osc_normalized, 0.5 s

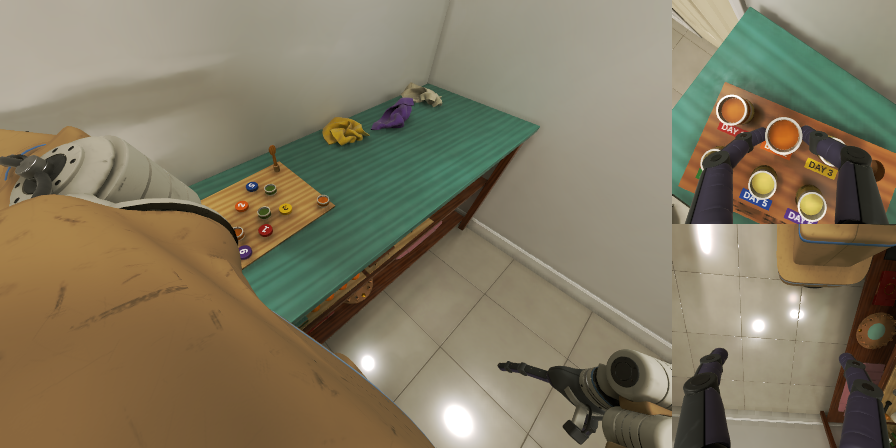R 407 -200 -23, 0 0 -100, 0 100 0, 126, tips 0 -74 146, 0 74 147. L -313 765 84, -21 30 -93, 81 58 0, 34, tips 0 25 145, 0 -25 146. Base. Head 48 51. Camera 66 60 596, 42 47 -78, 74 -67 0

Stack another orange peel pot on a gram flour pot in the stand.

[0.000, 0.000, 0.000, 0.000, 0.000, 0.000, -1.00, 0.000, 0.000, 0.000, 0.000, 0.000, 0.000, 0.008, 0.003, -0.128, 0.000, 0.000, 0.000, 0.69, 0.000, 0.000, 0.000, 0.000, 0.000, 0.000, 0.000, 0.000, 0.000, 0.000, 0.000]
